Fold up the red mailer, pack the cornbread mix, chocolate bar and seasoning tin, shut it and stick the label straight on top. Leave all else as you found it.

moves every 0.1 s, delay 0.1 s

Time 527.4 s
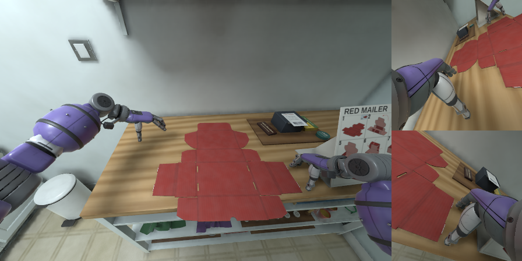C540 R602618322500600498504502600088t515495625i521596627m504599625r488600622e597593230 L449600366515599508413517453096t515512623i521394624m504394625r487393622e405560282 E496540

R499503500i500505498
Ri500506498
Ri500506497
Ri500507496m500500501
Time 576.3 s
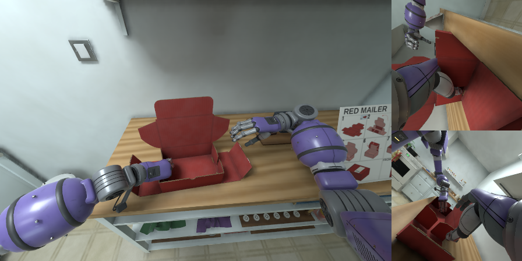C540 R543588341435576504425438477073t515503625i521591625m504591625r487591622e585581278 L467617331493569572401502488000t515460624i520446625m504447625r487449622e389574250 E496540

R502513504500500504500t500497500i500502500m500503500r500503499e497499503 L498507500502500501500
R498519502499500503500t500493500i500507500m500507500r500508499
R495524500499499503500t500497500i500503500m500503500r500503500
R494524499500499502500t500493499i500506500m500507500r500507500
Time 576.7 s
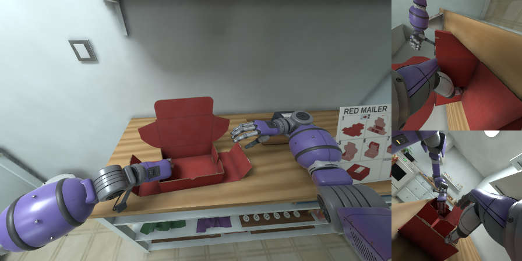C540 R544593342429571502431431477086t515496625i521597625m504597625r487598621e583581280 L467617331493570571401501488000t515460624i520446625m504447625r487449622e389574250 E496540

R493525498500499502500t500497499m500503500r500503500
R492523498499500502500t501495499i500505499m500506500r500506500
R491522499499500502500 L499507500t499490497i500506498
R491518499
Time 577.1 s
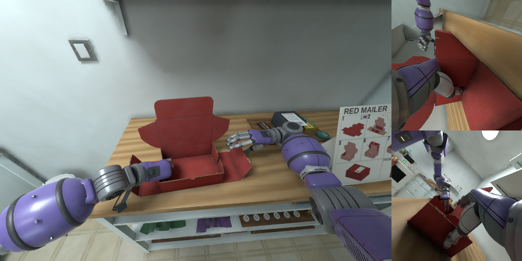C540 R541603341427568501434429477096t515490624i521604625m504603625r487604622e580583280 L467617331493570571401501488000t515460624i520446625m504447625r487449622e389574250 E496540

R490514499
R494509499
R497504500
hold
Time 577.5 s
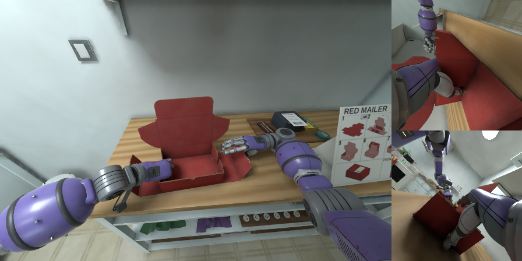C540 R538609341426567500435428477096t515489623i521605624m504606625r487607622e578585280 L467617331493570571401501488000t515461625i521446625m504447625r487449622e389574250 E496540

Rt500499500
hold
hold
R495501500t499498499
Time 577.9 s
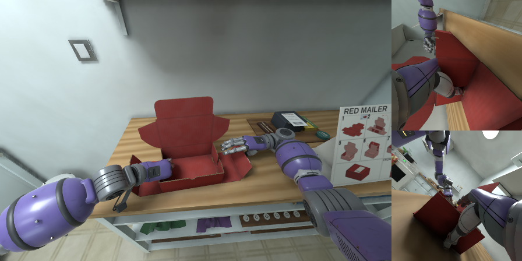C540 R537609341426567501434428477096t515489623i521605624m504606625r487607622e578585280 L467617331493570571401501488000t515461625i521446625m504447625r487449622e389574250 E496540

R491500499
R490494498t500498499
R491488498t500499500
R492482499
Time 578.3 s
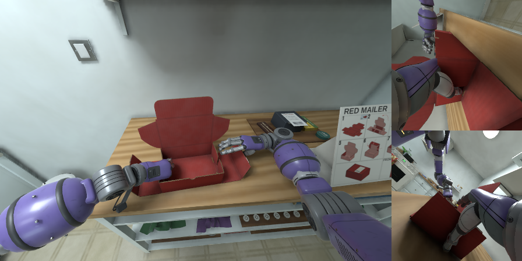C540 R534608340426568501434428477096t514485621i521605624m504606625r487607622e577587278 L467617331493570571401501488000t515461625i521446625m504447625r487449622e389574250 E496540

R491481499t501503502
R489480499t501505502
R488482498t501507503
R486483498t501509503
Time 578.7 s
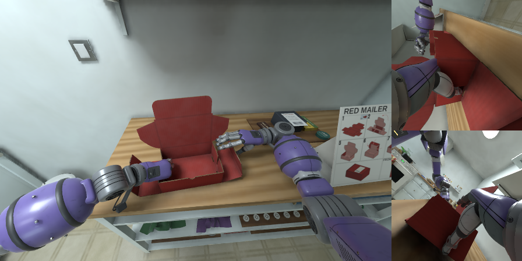C540 R531600340427568501434429477096t514481620i521605624m504606625r487607622e577588277 L467617331493570572401502489000t515461625i521446625m504447625r487449622e389574250 E496540

R486486498t501511504
R489491499t502512504
R496497500t502511504
R508501502
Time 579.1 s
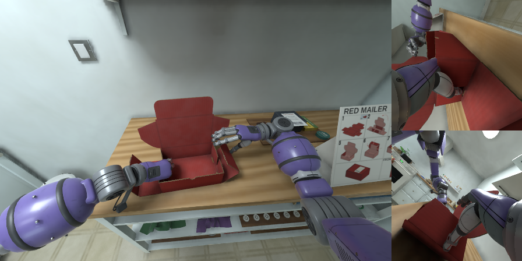C540 R527594339427568501434429477096t514487623i521605624m504606625r487607622e577589277 L467617331492570571401501488000t515461625i521446625m504447625r487449622e389575250 E496540

R519505504t502507502
R523516505 Lt500490496m500501499r500501499
R521528504t501501500
R513534502t500497499
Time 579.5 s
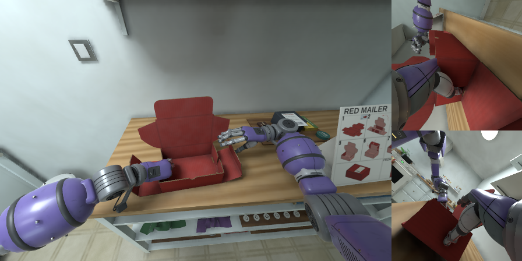C540 R534599340426567501435428477096t516495625i521605624m504606625r487607622e578587278 L467617331492570571401501488000t515461624i521446625m504447625r487449621e389575250 E496540

R505529501t499494499
R501518501t499494499
hold
hold
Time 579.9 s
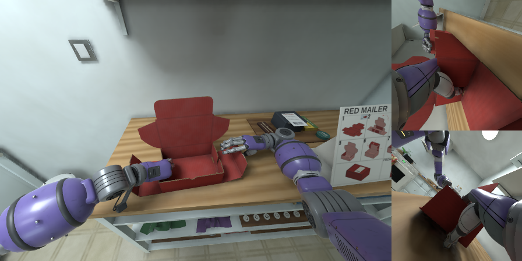C540 R537609341426567500435428477096t515489623i521605624m504606625r487607622e577586279 L467617331492570571401501488000t515461624i521446625m504447625r487449621e389575250 E496540

R500501500
hold
hold
hold
hold
hold
hold
hold
hold
hold
hold
hold
Lm500501500
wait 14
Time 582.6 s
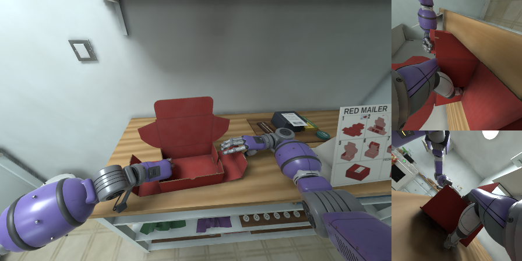C540 R537609340426567500435428477096t515488623i521605624m504606625r487607622e577586279 L467617331492570571401501488000t515461624i521446625m504447625r487449621e389575250 E496540

hold
R492500499
R484499498
R481497497500500501500
R483493498500500502500e498505496
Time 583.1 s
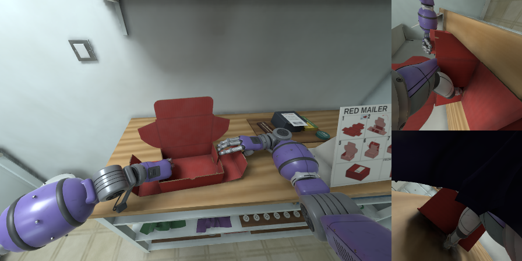C540 R532608340426567500434428477096t515488623i521605624m504606625r487607622e576587278 L467617331492570571401501488000t515461624i521446625m504447625r487449621e389575250 E496540

R487487498500499503500
R490481498499499504500
R487479498
R483481498500500502500t500502501
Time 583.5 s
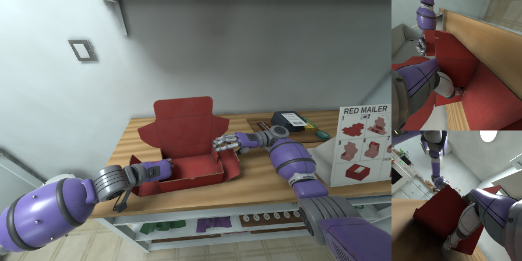C540 R527602339423564500438425477096t515486622i521605624m504606625r487607622e575589277 L467617331492570571401501488000t515461624i521446625m504447625r487449621e389575250 E496540

R480484497
R477488496t500503501
R476493497t500504501
R478496497t501505501
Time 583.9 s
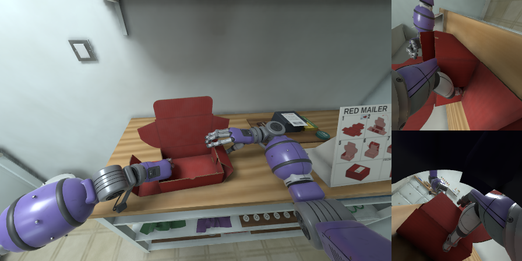C540 R519596338423564500438425477096t515486622i521605624m504606625r487607622e573591276 L467617331493570571401501488000t515461624i521446625m504447625r487449621e389575250 E496540

R486499498
R494500499 Lr501500500
Rt501503501
hold
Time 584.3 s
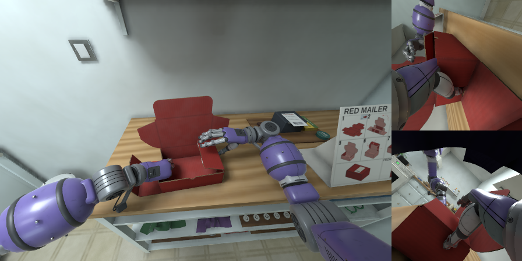C540 R514595337423564500438425477096t515488623i521605624m504606625r487607622e571592275 L467617331493570571401501488000t515461624i521446625m504447625r488449621e389575250 E496540

Rt501504501
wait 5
Rt502503500
hold
hold
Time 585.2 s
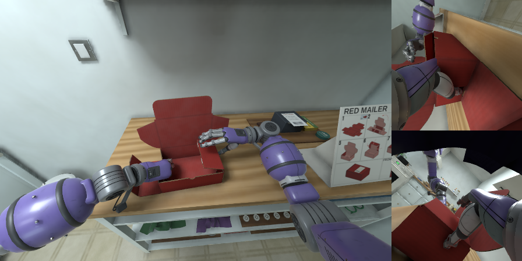C540 R514595337423564500438425477096t515490623i521605624m504606625r487607622e571592275 L467617331493570572401502488000t515461624i521446625m504447625r488449621e389574250 E496540

Rt502502501
Rt502502501
hold
hold
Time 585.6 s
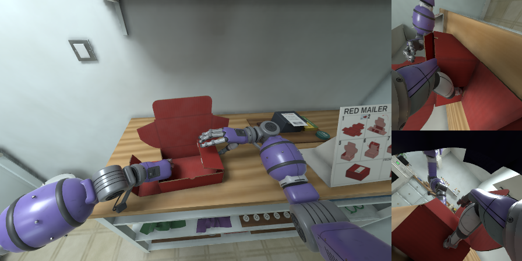C540 R514595337423563500438425476096t515489623i521605624m504606625r487607622e571592275 L467617331493569572401502488000t515461624i521446625m504447625r488449621e389574250 E496540

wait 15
Rt502506501i500497501m500496500r500497500
R500501501500500501500t502504501i500499500m500498500r500498500
R501502501t502505501i500497501m500497500r500496500
R502503500501499502500r500498500
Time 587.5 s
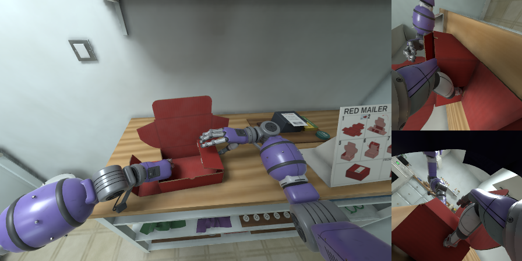C540 R514595337422563500439425476096t516491623i521603625m504604625r487605622e571592275 L467617331493569572401502488000t515461624i521446625m504447625r488449621e389574250 E496540

R502503500501499503500t501506502i500497500m500497500r500497500
R502502501501500502500r500498500
R502502501501500502500t500507502m500497500r500498500
R503503500501499502500t499506501i500500501m500499500r500494500
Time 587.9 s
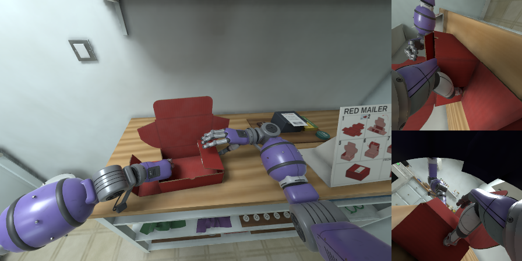C540 R516596337421561501441424475092t516494624i521600625m504601625r487602622e571592275 L467617331493570571401501488000t515461624i521446625m504447625r488449621e389574250 E496540

R502503500501499502500t499501500i500497500m500497500r500498500
R502502501501500502500t499503500m500499500r500494500
R502502501501500502500t500507501i500494500m500498500
R503503501502500502500
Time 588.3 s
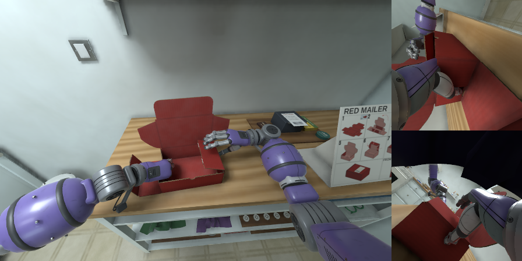C540 R517597337419559501443422473086t516497624i521597625m504599625r487597622e571593275 L467617331492570571401501488000t515461624i521446625m504447625r488449621e389575250 E496540

R502503501t500507501i500496501m500497500r500497500
R501502500501499501500t499505500r500497500
R501502500502499501500
R501502501502500501500t500504500i500498500m500498500
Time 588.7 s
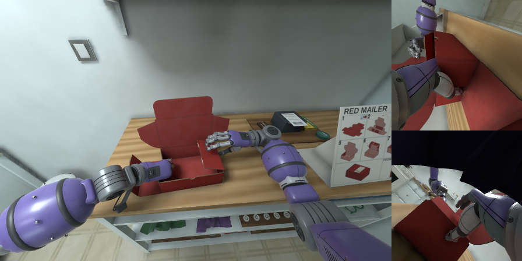C540 R518597337418557502445422471077t515503625i521593626m504596625r487592622e571593275 L467617331493570571401501488000t515461624i521446625m504447625r488449621e389575250 E496540

R501502501502500500500m500498500r500498500
R501502500502500500500t500504500i500498500m500498500
R501503500503500500500i500498500m500498500r500498500
R501503500503500501500t500504500m500498500r500498500
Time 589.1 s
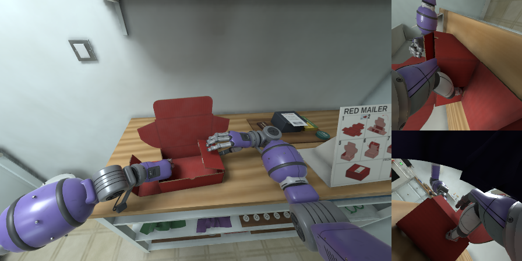C540 R518598337418557504445423468072t516505625i521591626m504594625r488590622e571593275 L467617331493570571401501488000t515461624i521446625m504447625r488449621e389575250 E496540

R501503500503500501500i500498500m500498500r500498500
R500502500503500499500t500503500i500498500m500498500r500497500
R500502500504501498500t500503500i500498500m500498500
R500503500505502498500t499503500i500498500m500498500r500498500
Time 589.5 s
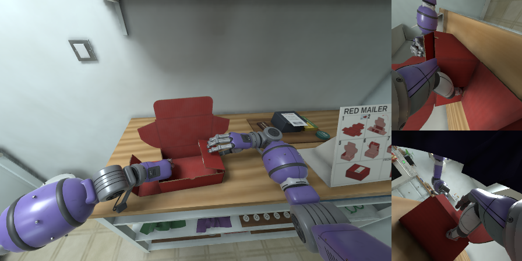C540 R519599337418557507445425464067t516508625i521588626m504592625r488588622e571593275 L467617331492570571401501488000t515461624i521446625m504447625r488449621e389575250 E496540

R500503500505501498500t499503499i500498499m500498500r500498500
R499503500505501497500t499503499i500498499m500498500r500498500
R499503500505501497500t500504500i500497500m500497500r500497500
R500503500505501498500t500505500i500495500m500495500r500495500
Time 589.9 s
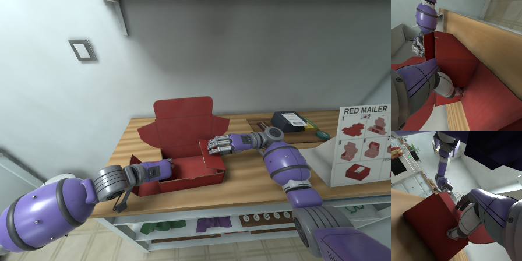C540 R519600337420559513441430460062t516511624i521586625m504590625r488585622e572594273 L467617331492570571401501488000t515461624i521446625m504447625r488449621e389575250 E496540

R500502501505501498500t500506500m500495500
R500502501i500496500m500496500r500496500
Rt499505500i500496500m500496500r500496500
Rt499505500i500495500m500496500r500496500
